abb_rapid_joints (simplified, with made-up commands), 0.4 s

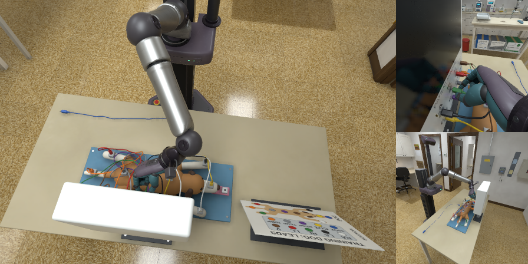R joints 7 59 41 63 91 -75 -25, 766 14 269, 59 -4 -81, -7 -100 0, 1, tips 16 35 125, 16 59 126, 7 45 63, -10 43 56, -22 42 51. Torso joints 756. Base. Camera 920 159 1079, -44 0 -90, -12 99 5
MoveAbsJ [6.9,59.2,40.7,63.0,91.2,-75.1,-25.1], v10, fine, tool0;
g_MoveTo 1.3;
Set_thumb [15.8,35.3,124.8];
Set_index [15.7,58.6,125.7];
Set_middle [6.9,44.6,63.0];
Set_ring [-10.3,43.0,56.2];
Set_little [-21.6,42.1,51.0];
Set_torso [756.0];
Set_base [0.0,0.0,0.0];

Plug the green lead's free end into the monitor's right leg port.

MoveAbsJ [6.7,59.5,40.7,62.4,91.1,-75.0,-25.4], v10, fine, tool0;
g_MoveTo 0.0;
Set_thumb [18.4,50.8,119.6];
Set_index [18.7,43.6,120.7];
Set_middle [6.8,44.6,62.9];
Set_ring [-10.4,43.0,56.0];
Set_little [-21.1,42.1,51.2];
Set_base [0.2,0.1,0.0];
